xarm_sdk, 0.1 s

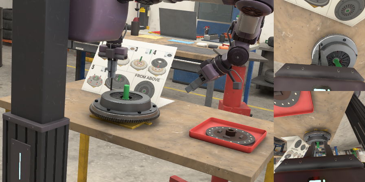R 351 -272 987, 0 70 -71, -100 0 0, 30. L 425 126 950, 1 1 -100, 25 -97 0, 5. Base. Camera -891 -815 1296, 83 51 -24, 54 -84 9
right.set_servo_cartesian([350.9, -271.7, 987.4, -179.8, 44.8, -90.1])
right.set_gripper_position(229)
left.set_servo_cartesian([425.4, 126.3, 949.5, -179.8, -0.4, 14.5])
left.set_gripper_position(41)
base.move(0.0, 0.0, 0.0)

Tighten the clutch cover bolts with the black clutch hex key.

right.set_servo_cartesian([350.7, -271.6, 987.6, -179.8, 44.8, -90.0])
left.set_servo_cartesian([428.7, 122.4, 950.0, -179.9, 2.3, 14.5])
left.set_gripper_position(0)
base.move(-0.1, -0.1, 0.0)
